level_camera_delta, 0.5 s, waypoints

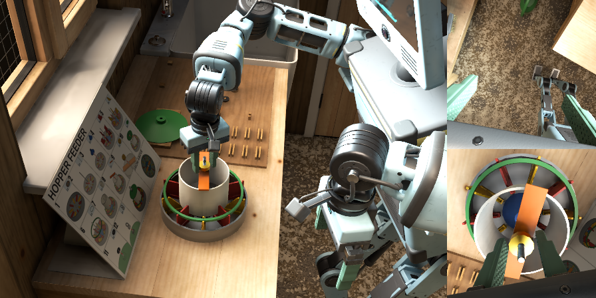R -16 914 957, 0 100 -1, -87 -1 -49, 37. L 200 684 521, 0 100 0, -15 0 99, 110. Base. Camera 1082, 2 67 74, 100 -4 0

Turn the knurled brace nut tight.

R500500500500371501500 L500500500 B500500500
